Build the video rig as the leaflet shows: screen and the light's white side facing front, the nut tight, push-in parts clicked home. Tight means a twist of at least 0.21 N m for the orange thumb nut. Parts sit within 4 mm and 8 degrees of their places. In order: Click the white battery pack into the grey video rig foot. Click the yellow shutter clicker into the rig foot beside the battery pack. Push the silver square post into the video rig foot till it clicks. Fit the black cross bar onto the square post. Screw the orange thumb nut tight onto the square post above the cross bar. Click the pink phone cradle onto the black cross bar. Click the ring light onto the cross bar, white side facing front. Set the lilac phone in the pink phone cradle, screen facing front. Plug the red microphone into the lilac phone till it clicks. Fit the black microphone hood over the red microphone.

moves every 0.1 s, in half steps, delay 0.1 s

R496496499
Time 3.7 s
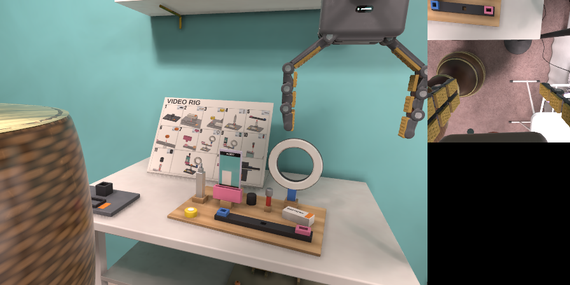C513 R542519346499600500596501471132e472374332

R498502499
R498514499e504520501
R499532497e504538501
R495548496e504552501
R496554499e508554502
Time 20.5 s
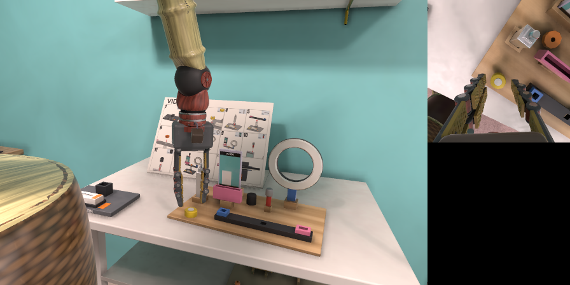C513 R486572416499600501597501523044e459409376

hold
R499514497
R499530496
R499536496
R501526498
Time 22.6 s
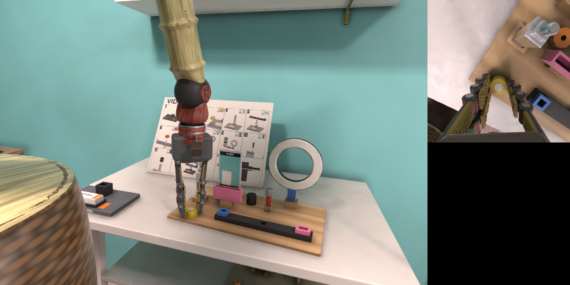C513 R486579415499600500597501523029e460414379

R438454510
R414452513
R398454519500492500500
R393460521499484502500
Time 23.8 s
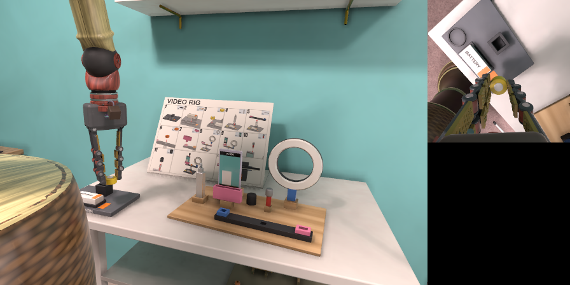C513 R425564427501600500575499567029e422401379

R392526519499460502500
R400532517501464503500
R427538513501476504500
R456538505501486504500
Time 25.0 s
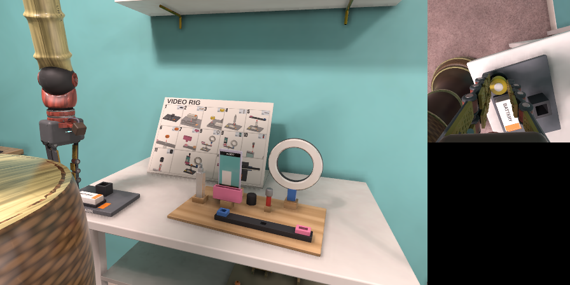C513 R403574431499600500555500583029e410409388

hold
R504496495
hold
hold
R501496498
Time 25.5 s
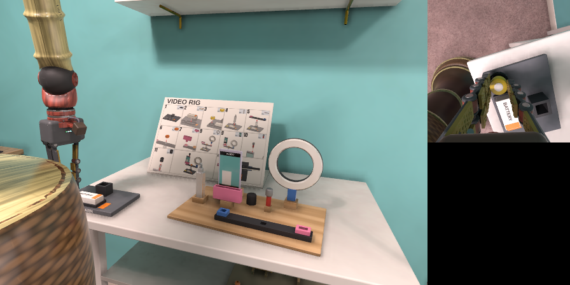C513 R404574431500600500555500583029e410409388

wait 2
R501498498
R500502500
R500506500
R501508498
R501506496
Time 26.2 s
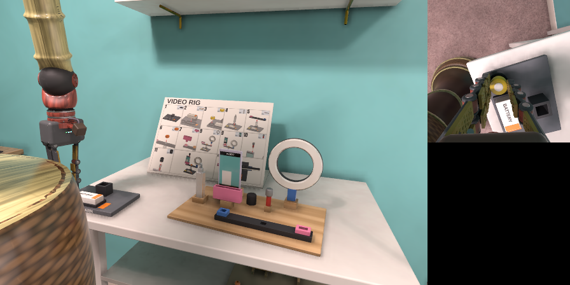C513 R404575431500600500555500583029e410410389

R501506496
R501508498
R501510498
R501508498
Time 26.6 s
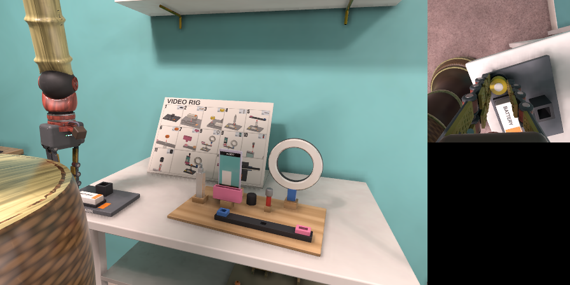C513 R404577431500600500555500583029e409412390

R501514498
R501518498
R501520498
hold
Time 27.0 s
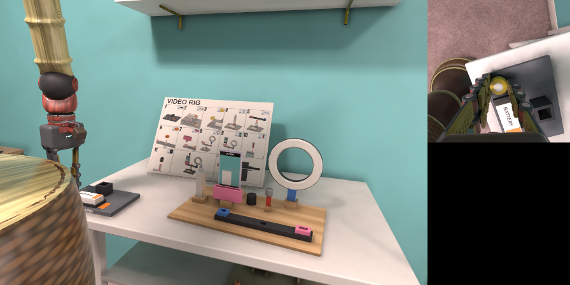C513 R404577431499600499555501583029e409412391

hold
R501514498
R501506498
R501500498
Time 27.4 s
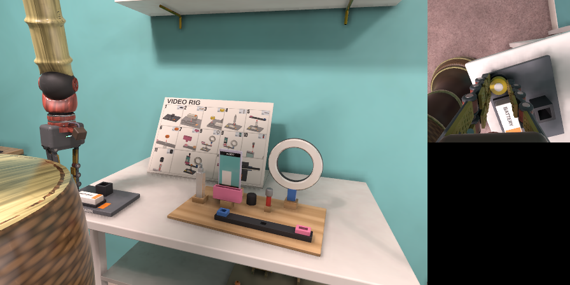C513 R404577431500600499555501583029e409412391

R501494498
R501492498
hold
hold
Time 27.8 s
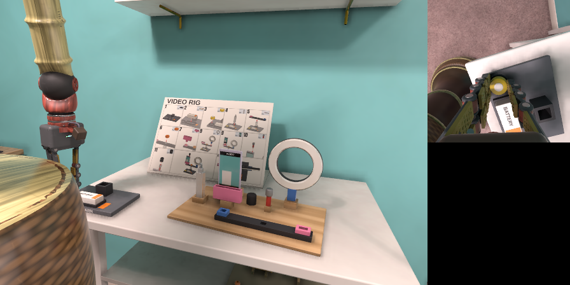C513 R404577431500600499555501583029e409412390

R501496496
hold
hold
hold
R501496498
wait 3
R501496498500500500513
hold
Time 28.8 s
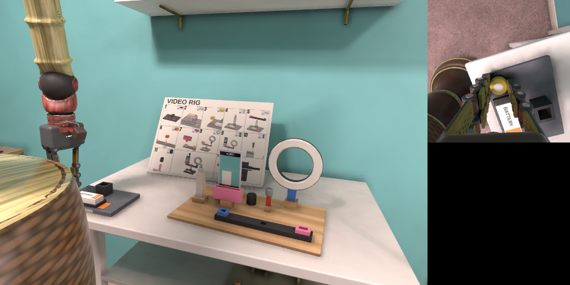C513 R404577431500600500555501583029e409412390

hold
hold
hold
hold
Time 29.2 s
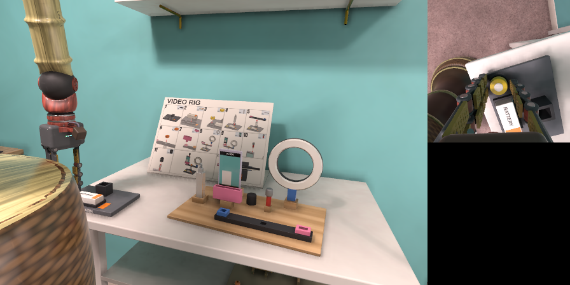C513 R403577431500600500555501583042e409411390

R503490497500502500492
R507462498500508500500
R515432498502518501500
R534416498502528501500
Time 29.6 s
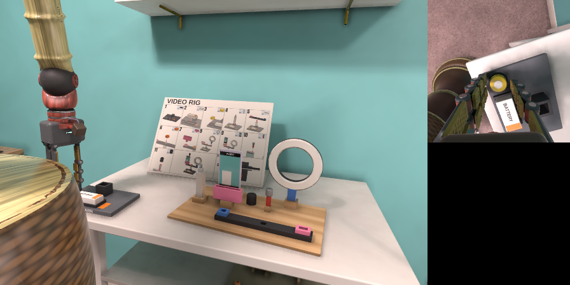C513 R405569431499600501562500579041e411407386

R556420496500536500500
R573432500498540499500
R584444501498542499500
R589452503498542499500
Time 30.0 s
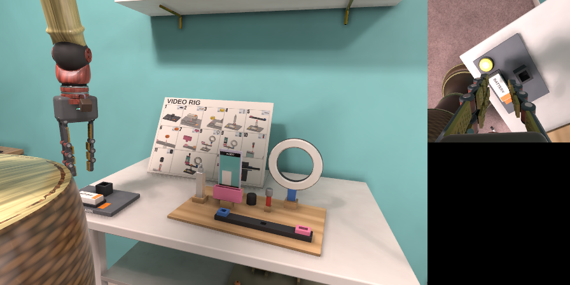C513 R420556432499600501581500559034e418398376

R590454501498542499500
R592458499499542497500
R594460502499542497500
R596466502499540497500
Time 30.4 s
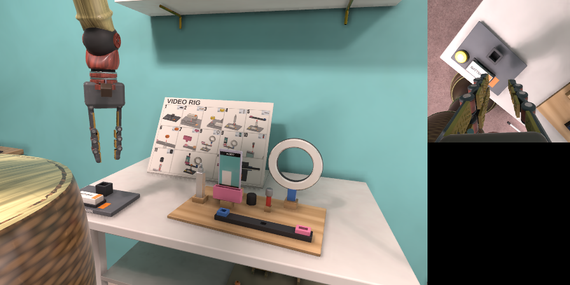C513 R435549432499600500593501537034e426395371

R597474503500540500500
R599484504500542500500
R601490504501542498500
R601494504499542497500
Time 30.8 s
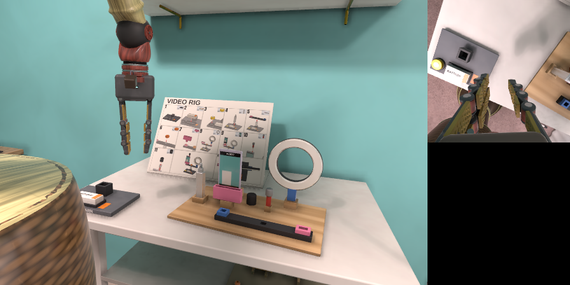C513 R455546434499600501600501509034e435394371

R599498504499540497500
R601504506501540498500
R599506504501540498500
R599506504501542498500
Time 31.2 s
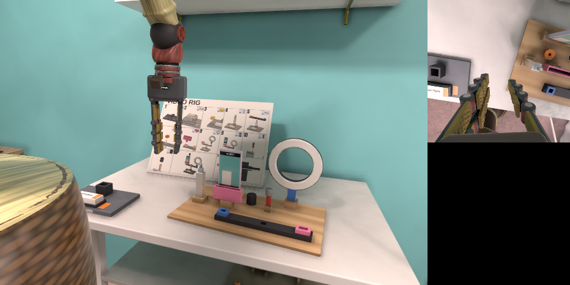C513 R474546435499600500598501481034e444398373

R595506504501540498500
R580510504501530498500
R558510503499520497500
R529506501499510497500
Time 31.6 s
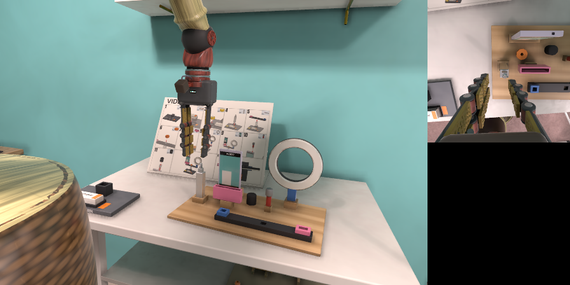C513 R491549437499600500592501460034e453402376

R509500499
hold
hold
hold
